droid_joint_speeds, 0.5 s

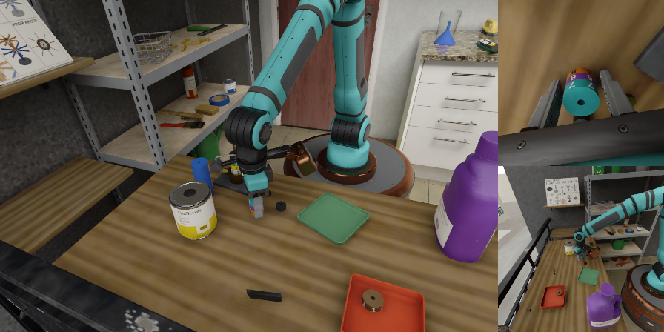R joints 18 14 106 0 59 -138, 715 -208 19, 0 0 -100, -86 -51 0, 48. Camera 1254 -1 542, -76 -31 -57, -31 95 -9

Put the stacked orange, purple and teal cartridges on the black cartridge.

[0.00, 0.00, 0.00, 0.00, 0.00, 0.00, 0.75]
